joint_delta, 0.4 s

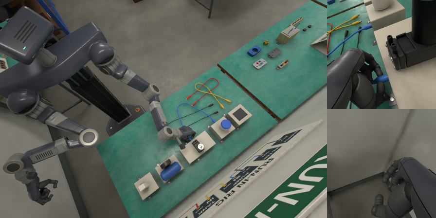R joints -20 69 77 121 -37 -96 -31, 435 -392 212, 28 26 -93, 67 -74 0, 15, tips 17 26 107, 17 68 108, 6 43 75, -10 41 66, -21 39 60. L joints 29 46 -51 63 -7 -89 113, 620 355 36, 34 2 -94, 5 -100 0, 2, tips 14 -35 106, 19 -59 109, 6 -45 63, -10 -43 56, -22 -42 51. Torso joints 578. Base. Camera 726 200 1004, -37 14 -92, 58 81 -11

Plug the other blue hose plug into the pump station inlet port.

R207456549514428688741499t500500500i499500500m500500500r500500500l500500500 L503500499508501495493514t501510501i499490499m500502506r500502504l500501503
